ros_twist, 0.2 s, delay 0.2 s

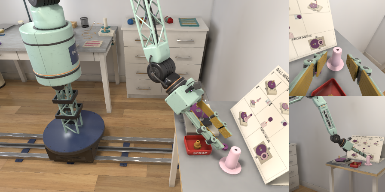R 899 -657 895, 66 -50 -56, -60 -80 0, 64. Camera 646 -1202 1457, -4 82 -58, 100 5 0

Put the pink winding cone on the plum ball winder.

twist: {linear: {x: 0.097, y: -0.074, z: -0.102}, angular: {x: 0.00, y: 0.00, z: 0.00}}
gripper: {position: 0.059}
